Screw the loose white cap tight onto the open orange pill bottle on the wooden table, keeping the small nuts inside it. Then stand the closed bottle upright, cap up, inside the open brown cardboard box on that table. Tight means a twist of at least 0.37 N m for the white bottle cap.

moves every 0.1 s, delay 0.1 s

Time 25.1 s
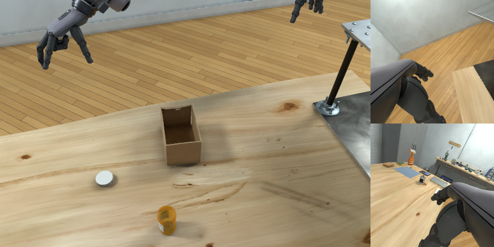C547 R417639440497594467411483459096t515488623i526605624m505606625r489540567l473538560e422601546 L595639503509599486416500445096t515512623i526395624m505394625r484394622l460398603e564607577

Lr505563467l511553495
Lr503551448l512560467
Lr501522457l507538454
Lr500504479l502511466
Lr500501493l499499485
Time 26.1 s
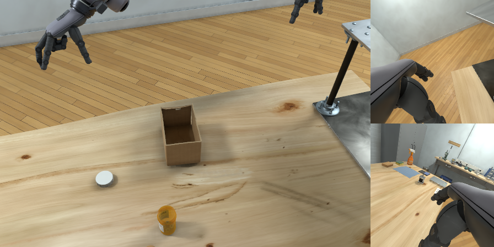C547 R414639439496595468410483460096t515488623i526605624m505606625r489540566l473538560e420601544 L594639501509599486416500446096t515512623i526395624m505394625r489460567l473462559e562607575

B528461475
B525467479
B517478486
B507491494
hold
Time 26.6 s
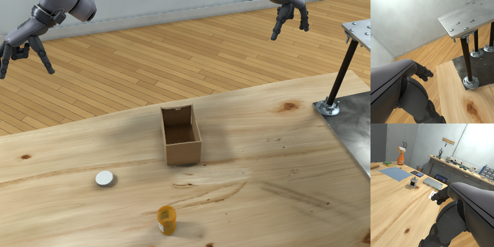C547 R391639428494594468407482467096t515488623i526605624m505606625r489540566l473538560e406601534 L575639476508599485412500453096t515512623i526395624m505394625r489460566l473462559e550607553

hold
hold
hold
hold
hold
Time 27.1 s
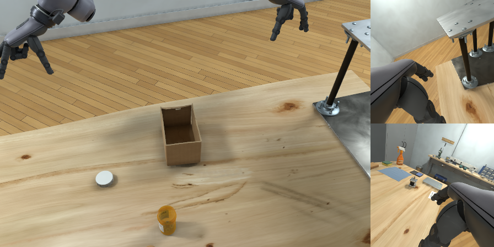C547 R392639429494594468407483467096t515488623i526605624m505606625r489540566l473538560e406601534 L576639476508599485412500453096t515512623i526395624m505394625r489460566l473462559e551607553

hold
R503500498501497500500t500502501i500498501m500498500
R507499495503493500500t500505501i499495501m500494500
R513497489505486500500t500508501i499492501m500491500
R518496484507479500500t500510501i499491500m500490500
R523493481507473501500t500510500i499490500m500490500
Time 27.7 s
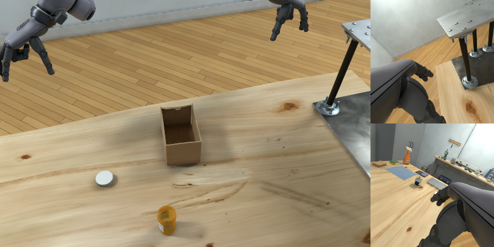C547 R395639427497596471412484456093t515493624i525600626m505601625r489540566l473538560e406602533 L576639476508599485412500453096t515512623i526395624m505394625r489460566l473462559e551607553

R526490480506469502500t500511500i499490500m500489500
R528487480504467503500t500504500i500498500m500498500
R528485481502467504500t500519500i499491500m500490499r500500498l500500498
R529482482499467506500t500503500i500499500m500498500r500500499l500500499
R529479481496466507500t500503500i500499500m500498500
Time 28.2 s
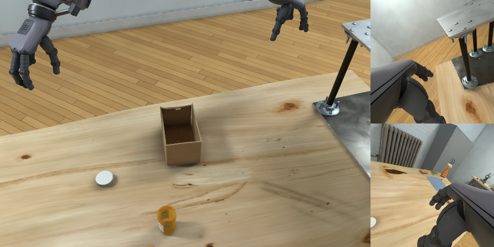C547 R409633416505598482450487414066t515507625i524588626m505589625r489540566l473538559e405603526 L575639476508599485412500453096t515512623i526395624m505394625r489460566l473462559e550607553

R529478482494466508500t500494500i500501500m500501501r500500501l500500501
R528476483492467509500t500497500i500499500
R528473484489468510500m500499500
R527471485487469511500
R528469486485470512500
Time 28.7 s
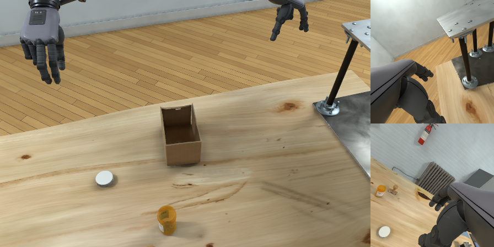C547 R424621406501596472512472405062t515509625i524586626m505586626r489540566l473538559e404604519 L576639476508599485412500453096t515512623i526395624m505394625r489460566l473462559e550607553

R526469487484472511500
R522472489484477510500
R517477492486482508500
R512485496491488505500
R507490497494493502500
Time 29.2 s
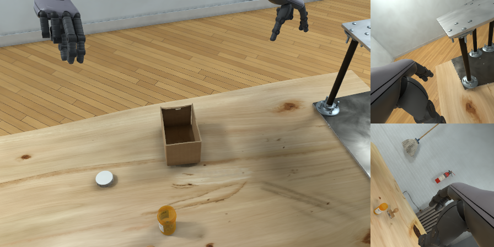C547 R437605399500585447559457432062t515508625i524586626m505585625r489540566l473538559e403604513 L575639476508599485412500453096t515512623i526395624m505394625r489460566l473462559e550607553

R503495499
hold
R500500500500500500500
hold
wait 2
L501500499
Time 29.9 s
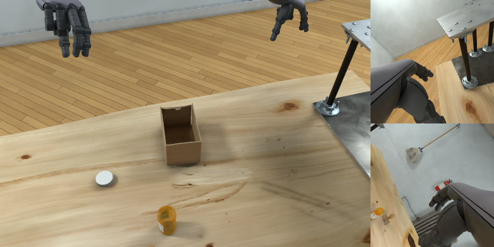C547 R439602398502582442564455438062t515508625i524586626m505585625r489540566l473538559e402604512 L575639476508599485412500453096t515512623i526395624m505394625r489460566l473462559e551607553

L504500495498500498500
L508500490496500495500
L511500485494500493500
L514499480492500492500
L518498474490500490500
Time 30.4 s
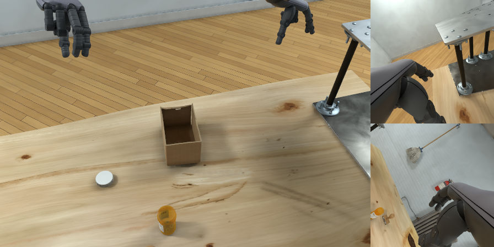C547 R438602398502582443564455438062t515508625i524586626m505585625r489540566l473538559e402604512 L580639471515597479412503453096t515512623i526395624m505394625r489460566l473462559e550608551

L521496470489501487500
L522493466488502485500
L522491462486503484500
L521488458485505483500
L518485454484507481500
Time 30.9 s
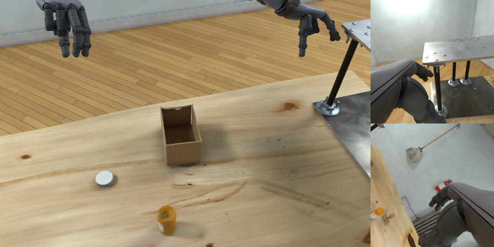C547 R439602398502582442564455438062t515508625i524586626m505585625r489540566l473538559e402604512 L592635451537582457413515454096t515512623i526395624m505394625r489460566l473462559e548609544

L514481451484510480500
L510476447484513480500
L504476444484516481500
L493475439484519481500
L485471434483522481500
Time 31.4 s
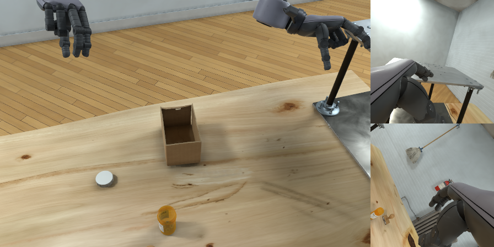C547 R439602398502582442564455438062t515508625i524586626m505585625r489540566l473538559e402604512 L596622418546546424412536469096t515512623i526395624m505394625r489460566l473462559e542611529

L476467431484525483500
L467464428485529484500
L458464427486531486500
L450467429489533488500
L443471434494535490500
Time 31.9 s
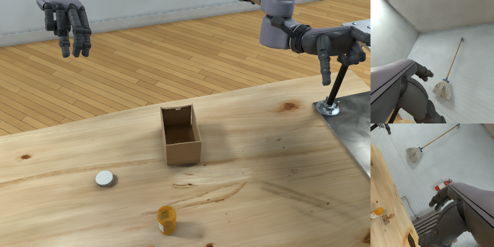C547 R439602398501582442564455438062t515508625i524586626m505585625r489540566l473538559e402604512 L578604383513516402416554498096t515512623i526395624m505394625r489460566l473462559e539609513

L437478439499536492500
L436486447504535493500
L436493455509535494500
L439499464513533495500
L444505472517529495500
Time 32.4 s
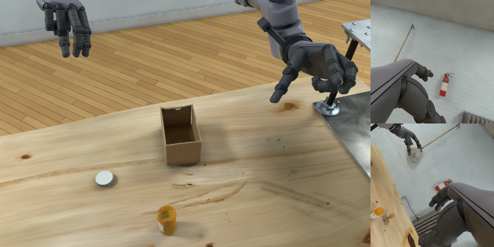C547 R439602398501582442564455438062t515508625i524586626m505585625r489540566l473538559e402604512 L543596355454523414439562550096t515512623i526394624m505394625r489460566l473462559e536602490

L452508480520525495500
L457510486522523495500
L465510492522519495500
L472510497522515494500
L478509501522512494500
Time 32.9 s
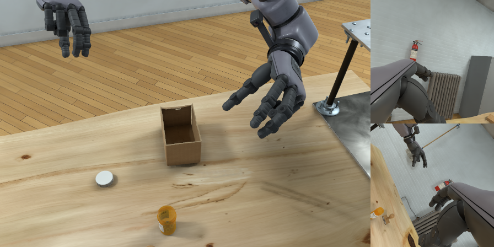C547 R439602398502582442564455438062t515508625i524586626m505585625r489540566l473538559e402604512 L517602349428556459476536590096t515512623i526394624m505394625r489460566l473462559e533588470

L484507503520509494500
L489505505518507494500
L493504505516505495500
L495503505513503495500
L497502504510502496500
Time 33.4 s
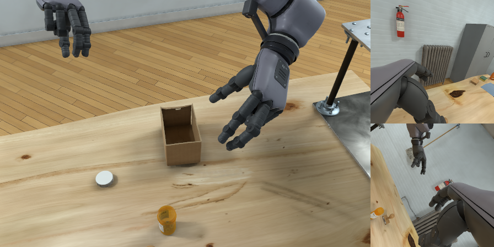C547 R439602398502582442564455438062t515508625i524586626m505585625r489540566l473538559e402604512 L511606352431572488490507599096t515512623i526394624m505394625r489460566l473462559e531579463

L498501504507501497500
L499501502505501498500
hold
L500499500
hold
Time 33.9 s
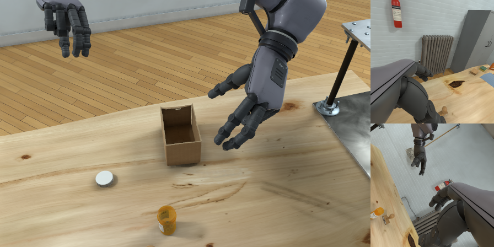C547 R439602398502582442564455438062t515508625i524586626m505585625r489540566l473538559e402604512 L511606353433574494491500600096t515512623i526394624m505394625r489460566l473462559e531577461

hold
L500500500
R500502500 L500502500
R500505500e500505500 L500505500e500506500
R500510500e500511499 L500510500e500511500
R500513500e500514499 L500513500e500515500
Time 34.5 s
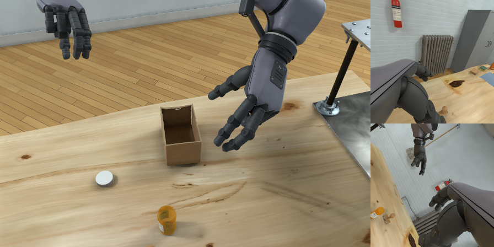C547 R439604398502582443564455438062t515508625i524586626m505585625r489540566l473538559e402605512 L511608354433574494491500600096t515512623i526394624m505394625r489460566l473462559e531578461

R500516500e500517500 L500516500e500517500
R500520500e500520500 L500520500e500520500
R500524500e501522501 L500524500e500522500
R500527500e502522503 L500527500e501522501
R500525500e502522502 L500525500e500522501
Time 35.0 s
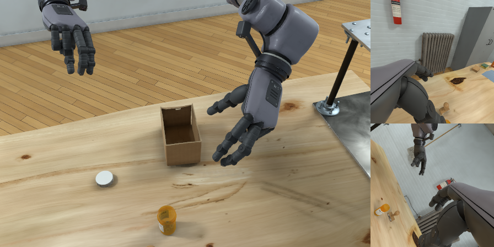C547 R438615398502582443564455438062t515508625i524586626m505585625r489540566l473538559e402615512 L511619353433574494491500600096t515512623i526394624m505394625r489460566l473462559e531588461

R500522501e501521501 L500523500e500522500
R500521500e500521500 L500521499e500521500
R500521500e500521500 L500521500e500521500
R500520500e500521499 L501519500e500521500
R500520500e500521499 L500519500e500521500
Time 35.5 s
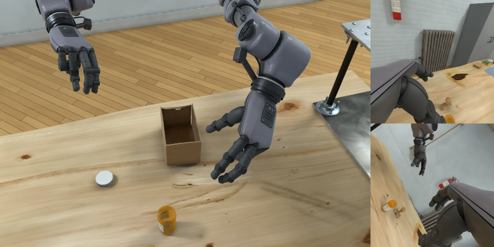C547 R439628398502582443564455438062t515508625i524586626m505585625r489540566l473538559e403629513 L511632354433574494491500600096t515512623i526394624m505394625r489460566l473462559e531602461

R500521500e500521500 L500521500e500522500
R500522500e500521500 L500522500e500521501
R500522500e500521500 L500522500e500522500
R500519500e500521499 L500519500e500521500
R500520500e500521499 L500520500e500521500
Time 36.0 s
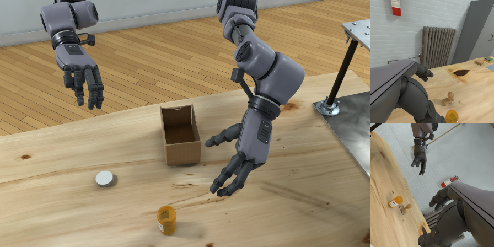C547 R439639398502582443564455438062t515508625i524586626m505585625r489540566l473538559e403638513 L511643354433574494491500600096t515512623i526394624m505394625r489460566l473462559e531611461

R500522500e500521500 L500523500e500521500
R500521500e500521500 L500522500e500521500
R500521500e500521500 L500521500e500521500
R500520500e500521500 L500519500e499521500
R500521500e500521500 L500520500e500521500
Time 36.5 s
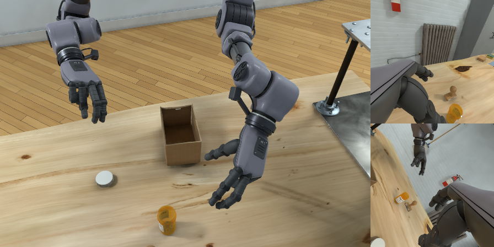C547 R439650398502582442564455438062t515508625i524586626m505585625r489540566l473538559e403649513 L511654353433574494491500600096t515512623i526394624m505394625r489460566l473462559e531623461

R500521500e500521500 L500521500e500521500
R500521500e500521500 L500522500e500521500
R500521500e500521500 L500521500e500521500
R500520500e500521499 L500520500e500521500
R500521500e500521500 L500521500e500521500
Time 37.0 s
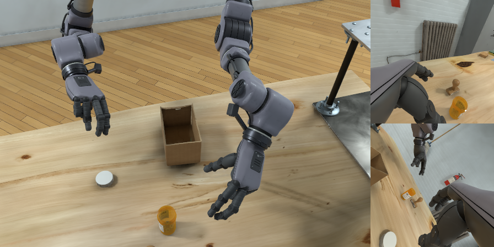C547 R439662398502582443564455438062t515508625i524586626m505585625r489540566l473538559e403661513 L511666354433574494491500600096t515512623i526394624m505394625r489460566l473462559e531634461

R500521500e500521500 L500521500e500521500
R500521500e500521500 L500521500e500521500
R500520500e500520500 L500520500e500521500
R500521500e500521500 L500521500e500521500
R500518500e499520499 L500518500e499521500
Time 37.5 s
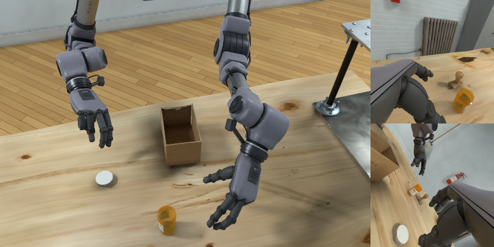C547 R439673398502582442564455438062t515508625i524586626m505585625r489540566l473538559e403672513 L511677354433574494491500600096t515512623i526394624m505394625r489460566l473462559e531645461

R500515500e498520497 L500515500e499521500
R500510500e498515497 L500510500e499515500
R500507500e499508499 L500507500e500509500
hold
hold
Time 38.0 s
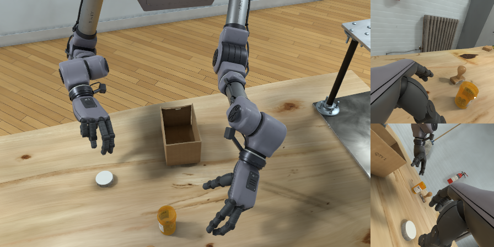C547 R439679398502582442564455438062t515508625i524586626m505585625r489540566l473538559e402681512 L511683354433574494491500600096t515512623i526394624m505394625r489460566l473462559e531654461

Ri500501500
R500502498503500500500m500499500 L497502499500500502500t500497501i500503501m500504500
R500503495507500501500t500505500i500498500m500497500r500500499l500500499 L494504499499500504500t500493501i499507501m500507500
R500506489512500501500t500501500i500500499m500499500r500499500l500499500 L488508497499500508500t500490501i499510501m500510500
R501509485517500500500t500502500m500499500r500499500l500500501 L482512496499500511500t500489500i499510500m500511500
R502512483521500501500t500498500i500499500m500501500r500500501l500500501 L477514496498499513500t500490500i499510500m500511500
